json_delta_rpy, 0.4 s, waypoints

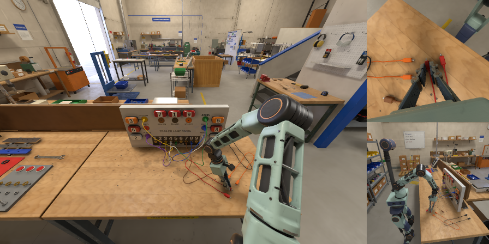R 389 -121 27, -26 -40 -88, -84 55 0, 13. Base. Head 0 34. Camera 9 135 727, 83 0 -56, 0 -100 0

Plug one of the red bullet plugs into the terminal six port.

{"arm": {"position": {"x": 2.0, "y": 5.0, "z": 14.0}, "rotation": {"roll": -0.2, "pitch": 0.5, "yaw": 0.4}, "grip": 0.00}, "base": {"forward": -0.4, "left": -0.1, "turn_left": 0.0}, "head": {"pan": -0.6, "tilt": 0.2}}
